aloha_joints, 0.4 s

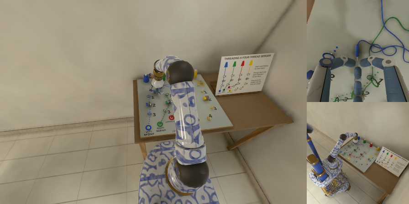R joints -2 45 2 79 2 52 87, 628 47 808, 6 5 -100, 10 -99 -4, 13, tips 0 -15 132, 12 7 133, -12 7 133. Torso joints 437. Base. Head -6 51. Camera 15 142 1455, 62 -7 -78, -11 -99 0
[-0.043, 0.788, 0.031, 1.377, 0.027, 0.909, 1.523, 0.09, 0.000, -0.015, 0.132, 0.012, 0.007, 0.133, -0.012, 0.007, 0.133, 0.437, 0.000, 0.000, 0.000, -0.113, 0.897]

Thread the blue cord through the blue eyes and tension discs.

[-0.044, 0.804, 0.027, 1.409, 0.031, 0.861, 1.528, 0.09, 0.000, -0.015, 0.132, 0.013, 0.007, 0.132, -0.013, 0.007, 0.132, 0.437, 0.000, 0.000, 0.000, -0.111, 0.897]
